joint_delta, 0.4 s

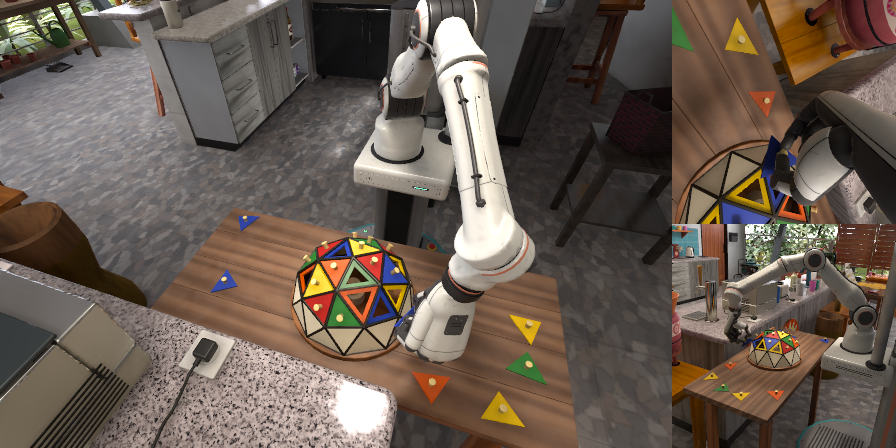R joints -24 41 80 -39 69 -13, 627 183 148, -42 -50 -76, 79 23 -58, 1, tips 24 50 155, 26 80 157, 9 63 92, -15 59 82, -31 59 74. Torso joints 541. Base. Camera 1008 186 789, -65 -29 -70, -36 93 -4

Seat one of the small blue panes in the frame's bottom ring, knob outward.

R543544424566590236499t501503499i501497499m500500501r500500500l501500500 B500500500
